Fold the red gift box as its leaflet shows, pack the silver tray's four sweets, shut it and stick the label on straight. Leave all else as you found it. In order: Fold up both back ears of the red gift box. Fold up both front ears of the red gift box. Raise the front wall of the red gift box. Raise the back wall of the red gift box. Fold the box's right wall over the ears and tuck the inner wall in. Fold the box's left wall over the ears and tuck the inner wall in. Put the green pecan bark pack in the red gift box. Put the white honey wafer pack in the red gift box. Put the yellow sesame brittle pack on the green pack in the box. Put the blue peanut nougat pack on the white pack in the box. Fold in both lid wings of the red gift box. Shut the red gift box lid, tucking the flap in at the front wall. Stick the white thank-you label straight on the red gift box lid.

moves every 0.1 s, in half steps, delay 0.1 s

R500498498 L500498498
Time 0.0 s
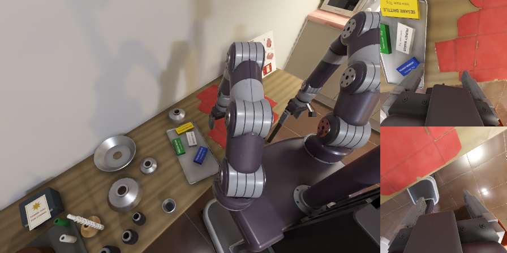C552 R634684404500600500592500540094e631559389 L538680396500600501592500540094e537564358

B500497501
B500490505
R500498498 B500480511
B500469516
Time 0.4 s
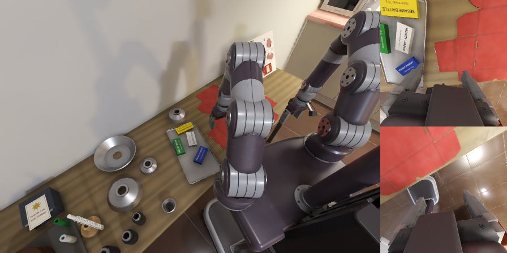C552 R636683406500600500591500542094e633559391 L540680396500600501591499541094e539564358

B501460520
B501452524
B501445528
B501439531
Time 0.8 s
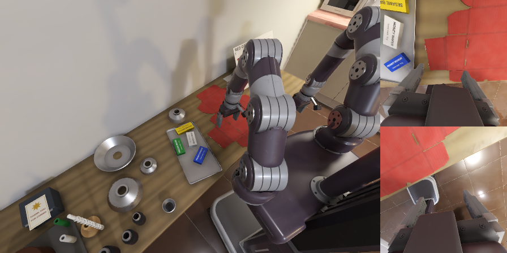C552 R647684418500600500588500548094e645559402 L552680402500600501588500547094e553564363

B502434534
B502433535
B502432535
B502433534
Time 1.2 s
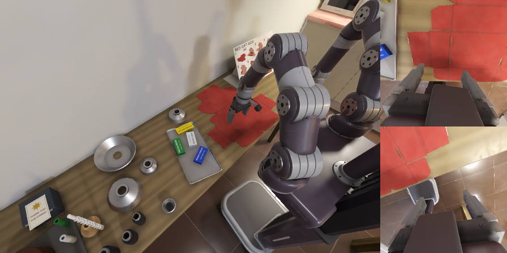C552 R660684436500600499583500556094e659559420 L567680410500600501583500556094e572564372

B502435533
B502441530
B501446527
B501454524
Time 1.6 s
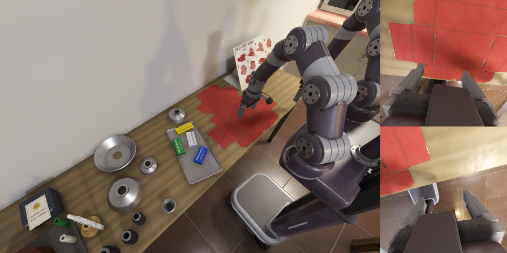C552 R670684453500600499577501563094e671559437 L580680420500600501578500563094e588564382

B501461520
B500471515
B500481510
L498498494
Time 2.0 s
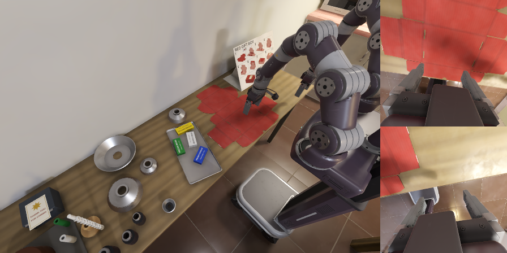C552 R675684463500600499574501567094e676558447 L587680425500600500575500566094e596564387

hold
hold
hold
hold
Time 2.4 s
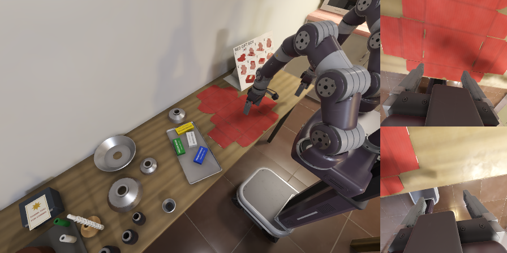C552 R674684462500600500574500567094e676559447 L586680424500600501575500567094e596564387

hold
hold
hold
hold
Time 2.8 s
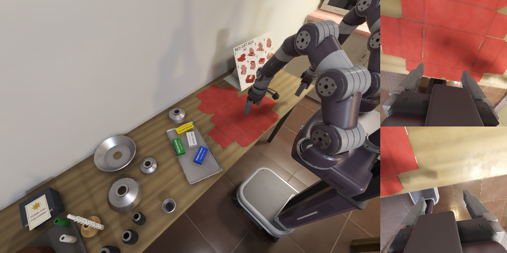C552 R675684463500600499574500567094e676559447 L586680424500600501575500566094e596564388

R460498511500500500460 L466500494500500500460
R420498525500500500460 L430502493500500500460
R390498531500500500460 L402506491500500500460
R382496534500500500460 L394506489500500500460
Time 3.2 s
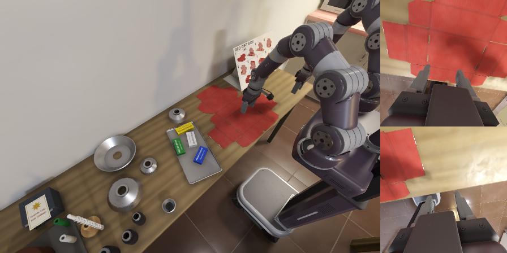C552 R662684467501600499574500567034e667560447 L574681424500600500575500566054e589566387

R380496536502502502466 L394506489500500500460
R382496536 L396504489500500500475
R382496536 L396506489
R382498536500500502500 L396512489
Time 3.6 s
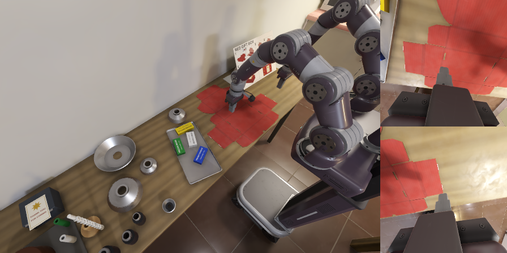C552 R638683476501600500575499566000e653565446 L552682422501600500575499566000e576571385

R382510536 L400528491500502502500
R388526534 L412548491
R404554527 L432570493
R424580521 L450584495
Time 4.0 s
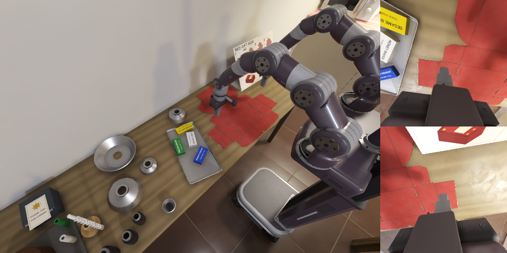C552 R615689483501600500575499566000e640577448 L534692420501600500575499566000e565584384

R448592515 L470586496
R468588508 L486576498
R486566502 L496552500
R498544500 L500532500
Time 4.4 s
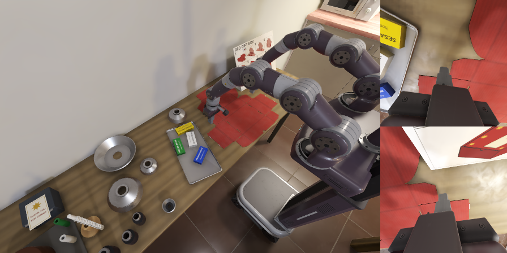C552 R607707485501600499575500566000e634595451 L529707420501600500575500566000e561598386

R502528498 L502520500
R502520498 L502518498
R500512498 L502510498
L500506498
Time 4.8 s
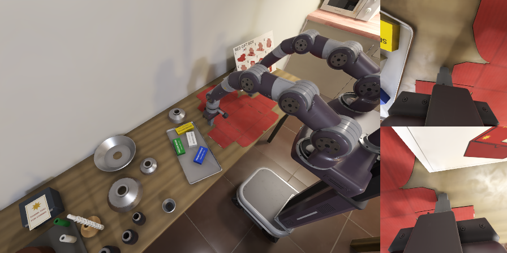C552 R607711485500600500575500566000e634599452 L530710420500600500575500566000e560601386

hold
hold
R494502494 L512504508
R488500490 L524502516500498500500
R488500490 L522500516
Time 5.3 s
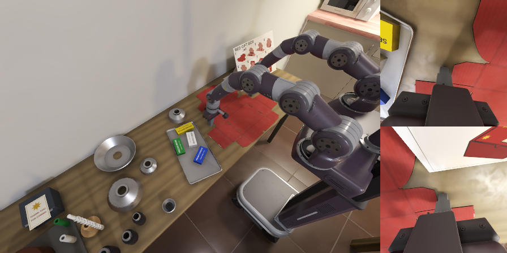C552 R607711485500600500575500566000e633599451 L531710421500600500575500566000e562601387

L512498506504500502500
L506494502510500508500
L506490502516500512500
L508482502522500518500
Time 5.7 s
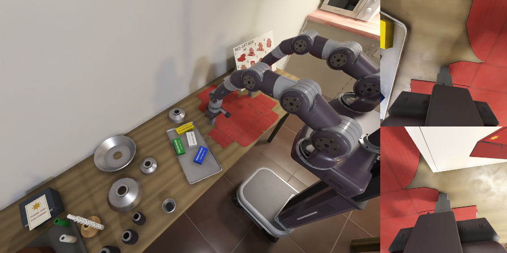C552 R606711484501600500575499566000e633599451 L532710422495600504575501567000e563597387

L508474504524500520500
L510464506524502518500
L512458510522502516500
L518454514516500510500
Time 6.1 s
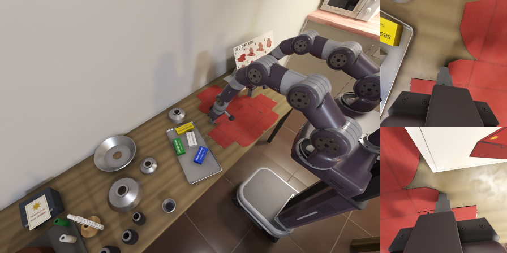C552 R606711484501600500575499566000e633599451 L533704423482596520575500566000e566587384

L526454520512500506500
L534458528
L538466533504502498500
L545482537502502496500
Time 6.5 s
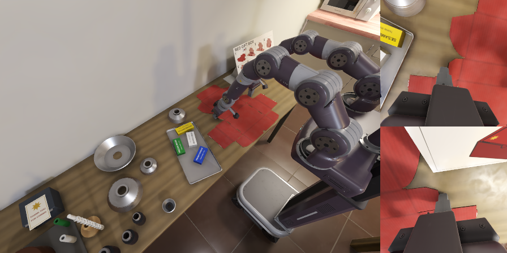C552 R606711484501600500575499566000e633599451 L537695427479594527575498566000e571580384

L549500539500500494500
L549522541492500494500
L545540539482498492500
L538552533476498486500
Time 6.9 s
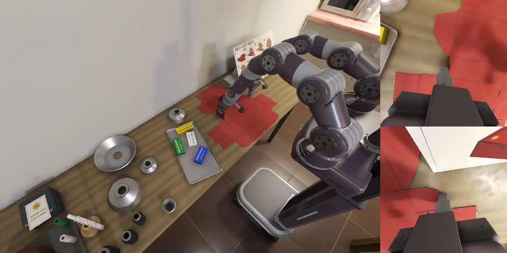C552 R605711484500600500575500566000e633599451 L547697435483596524576498565000e577585391

L532556526474500480500
L522552516474500476500
L510540506476500478500
R496500494 L502522500486500486500
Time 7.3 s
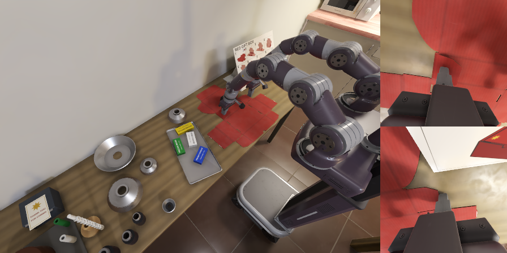C552 R605711484500600500575500566000e633599451 L552708440496600504575500566000e576600397

R494500492
R494498492500500502500
R494496494502500504500
R494492494508500510500
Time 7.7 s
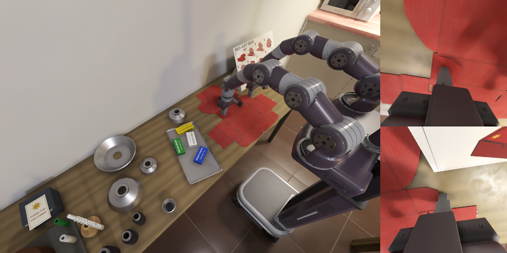C552 R605711484500600501575499566000e633598451 L552709440500600500575500566000e575602397

R494488494516500516500
R492482494520500520500
R492476492522500522500
R490466490520500522500
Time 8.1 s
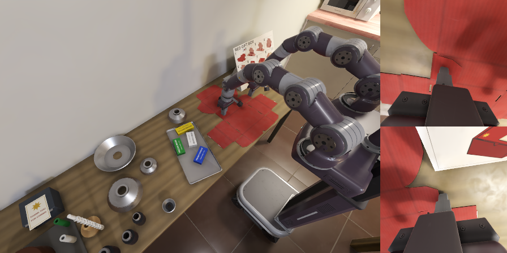C552 R605708484490599513575499566000e634591448 L552709440500600500575500566000e575602397

R488458488518500518500
R482454484512500514500
R474454476508498510500
R466458468502498506500
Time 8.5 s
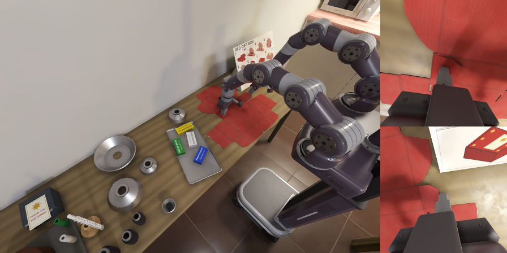C552 R603700482478594524575500566000e635582444 L552709440500600500575500566000e575602397

R460466465498498504500
R455482461496500502500
R451500457494500502500
R453522457492500494500
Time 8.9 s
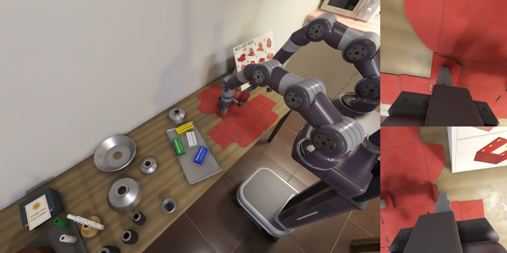C552 R595694475475594523574503567000e631579439 L552709440500600500575500566000e575602397

R453540459488500486500
R460554465484500476500
R470556470478502472500
R482546480476502474500
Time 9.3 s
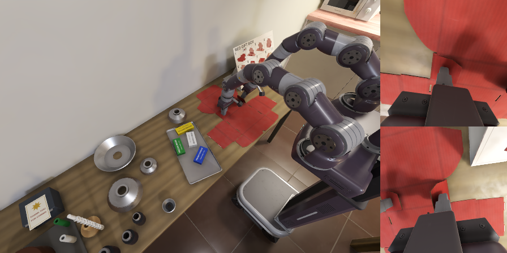C552 R586703467487598514575500567000e623591437 L552709440500600500575500566000e575602397

R496526494476500480500 L500508494
R524484520484498488500 L480480474
R555448541 L457448451
R580436535498500498500 L457432425500500500500
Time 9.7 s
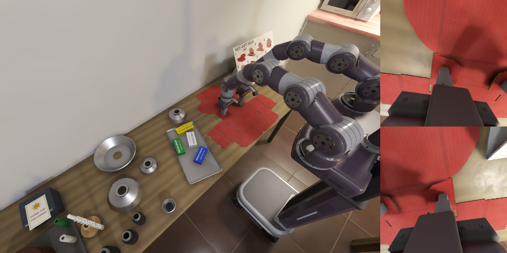C552 R588705469500600500575500566000e624593441 L549706438501600500575500566000e573596395

R598448511 L477440404498500498500
R610474479496500496500 L506466390494500496500
R611496456494500492500 L532492384492500494500
R611508444492500492500 L544506381490500494500
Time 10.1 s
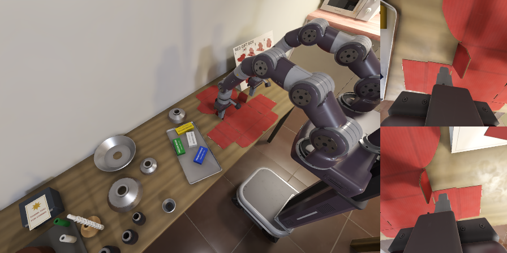C552 R608697469502600497575501566000e633581443 L547697418503600498575499566000e570582386

R611510442494500492500 L546508381490500494500
R613510438494500492500 L548510379492500494500
R609514439494500492500 L550512383492500494500
R593526441494502494500e516498504 L549524399494500494500e484500484
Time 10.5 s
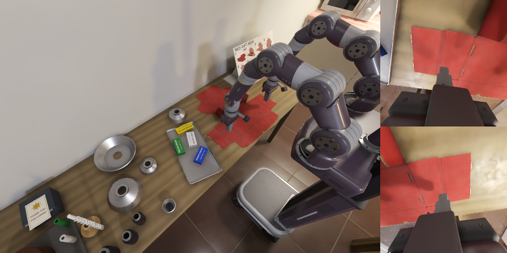C552 R630700457507599492575500566000e641576444 L556699394507599493575500566000e568577379

R573540447496500496500e518526510 L545538421496500496500e486506498
R544544465496500498500 L531542452
R518540484 L516540478
R506526494 L506528492
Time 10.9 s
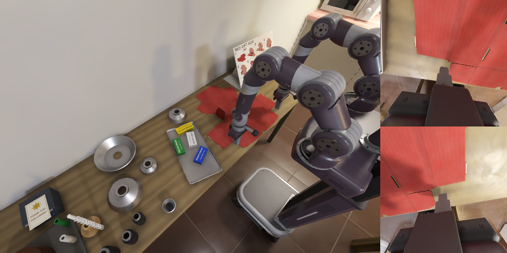C552 R642707448509599489575501566000e642583447 L563707381509599490575499566000e565582379

R504518496 L504518496
R502508498 L502508498
hold
hold
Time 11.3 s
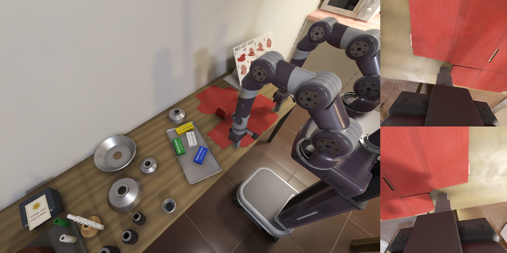C552 R643710448508599490575501566000e642584447 L564710380509599491575500566000e565584379

R490504482 L512504506
R478502468500500498500 L520502512
R480500470 L518500510498500498500
L510498504496500494500
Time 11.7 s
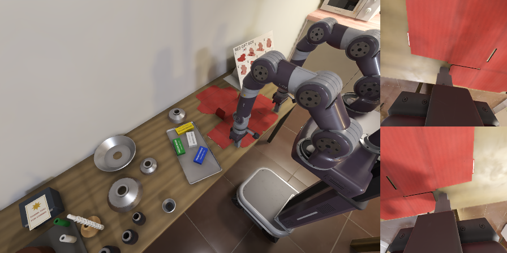C552 R640710444509599490575499566000e638584444 L566710382509599490575500566000e567584381

L504494502492500490500
L504490502486500484500
L504484502480502480500
L504476502478500478500
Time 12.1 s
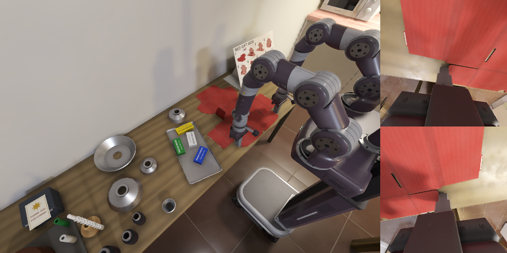C552 R640710444510599490575499566000e638584444 L566709382516597482575501567000e566585383

L508466504478500478500
L510458508482500480500
L516454512488500484500
L524452518492500490500
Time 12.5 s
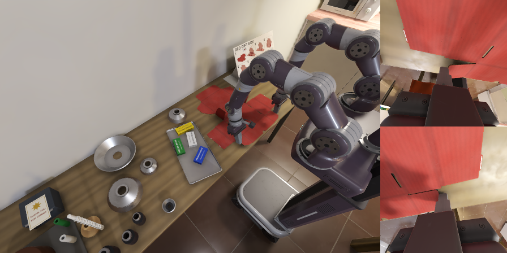C552 R640710444510599490575499566000e638584444 L567702383528590467575501566000e566584384

L530456526496500494500
L536466532
L542482535
L545498537502500500500
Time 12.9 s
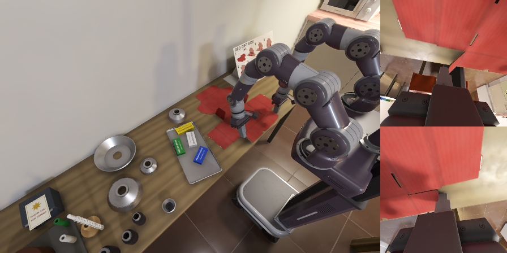C552 R640710444510599490575499566000e638584444 L574694389531588465575501566000e573580387

L545520537508500506500
L542542535516500512500
L538554531522500518500
L532556526528500522500
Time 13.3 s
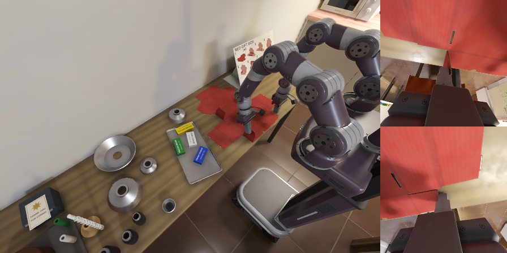C552 R639710444509599490575500566000e638584444 L583700397525592471575501566000e580582392

L520550514528500526500
L508540506526500524500
R496500494 L502524500516500514500
R492500492
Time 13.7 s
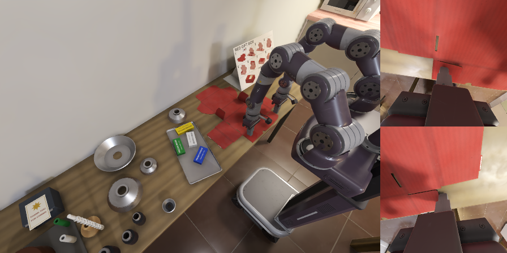C552 R640710443509599490575500566000e638584444 L586708400509599488575501566000e586583394

L500512498500500500500
R492496494496498498500
R492492494490500492500
R492488496482500488500
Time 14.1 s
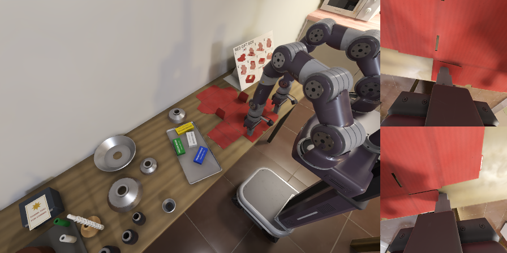C552 R639710443511599489575499566000e637584443 L586708399507599489575502566000e586583394

R492482494476500484500 L502512500
R490476494474500482500
R488466490476500482500
R486458488480500484500
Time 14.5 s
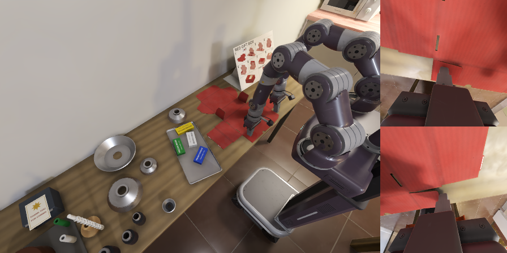C552 R639706443524594474575499566000e635585445 L586708399507599489574502567000e586583394

R480454482484500490500
R474454476488500494500
R468458470
R462466465
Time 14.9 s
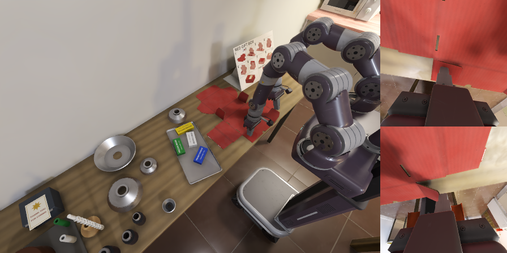C552 R635697440532589466575499567000e633581441 L586708399507599490574502567000e586583394

R457484461
R455498461
R455522461504500508500
R455542461514500514500
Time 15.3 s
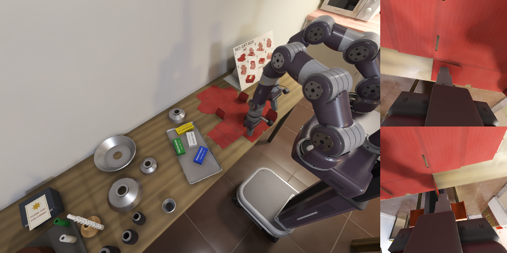C552 R627695432531589466575499567000e628580434 L586708399508599490575501567000e586583394

R462552465522500520500
R470554472526500526500
R482546484526500526500
R496522496524500522500 L498502496
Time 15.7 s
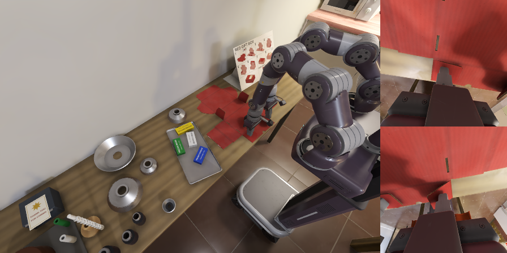C552 R619706425518597481575499567000e623583427 L586708399508599490575501567000e586583394

R518454518 L482446482496500496500
R538394533500502502500 L466388466494500492500
R536390530492500496500 L470384468494500490500
R522426514492500494500 L486422478492500492500
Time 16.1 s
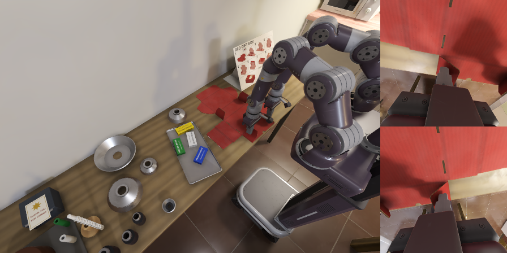C552 R623694430511599488575500566000e632569427 L581694396511599488575500566000e583569385

R508464506 L494462492
R502488502
hold
R502498498
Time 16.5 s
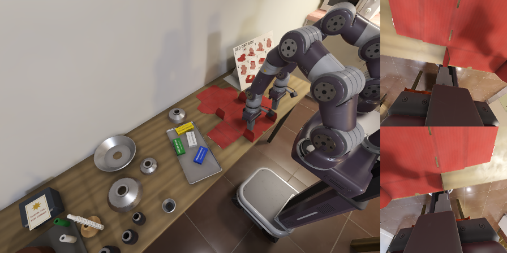C552 R625688431513598485575500566000e634565427 L580688394514598485575500567000e583566383

hold
hold
R502498498 L502498498
R502498498 L502498498
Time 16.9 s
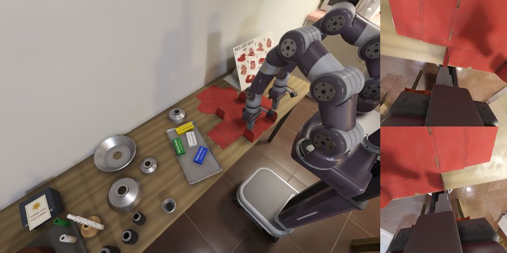C552 R625687431514598485575500566000e635565426 L580688394514598485575500567000e583566383

hold
hold
R466504504504500504540 L504500496506532494540
R430508511508500508540 L504500496510562490540
